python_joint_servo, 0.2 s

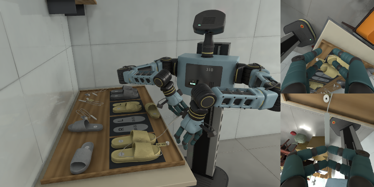R joints 82 44 -77 121 -72 80 22, 330 -37 148, -25 38 -89, -61 -78 -16, 0, tips 19 -8 109, 19 9 109, -19 6 108, -19 -6 108. L joints 87 23 -80 74 -82 91 31, 532 52 145, -9 -24 -97, 94 -34 0, 25, tips 19 21 131, 19 -21 131, -19 -20 131, -19 21 131. Torso joints 636. Base. Camera 1148 232 599, -79 -49 -37, -52 85 -3
right.servo_j([1.426, 0.769, -1.352, 2.119, -1.254, 1.395, 0.388])
right.gripper.move(0.000)
right.move_thumb(0.019, -0.008, 0.109)
right.move_index(0.019, 0.009, 0.109)
right.move_middle(-0.019, 0.006, 0.108)
right.move_ring(-0.019, -0.006, 0.108)
left.servo_j([1.527, 0.406, -1.392, 1.287, -1.430, 1.580, 0.538])
left.gripper.move(0.025)
left.move_thumb(0.019, 0.021, 0.131)
left.move_index(0.019, -0.021, 0.131)
left.move_middle(-0.019, -0.020, 0.131)
left.move_ring(-0.019, 0.021, 0.131)
torso.move(0.636)
base.move(0.000, 0.000, 0.000)

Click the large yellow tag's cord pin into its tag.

right.servo_j([1.402, 0.833, -1.348, 2.161, -1.401, 1.370, -0.024])
right.move_thumb(0.019, -0.005, 0.107)
right.move_index(0.019, 0.004, 0.106)
right.move_middle(-0.019, 0.005, 0.107)
right.move_ring(-0.019, -0.005, 0.107)
left.gripper.move(0.026)
left.move_thumb(0.019, 0.022, 0.131)
left.move_middle(-0.019, -0.021, 0.131)
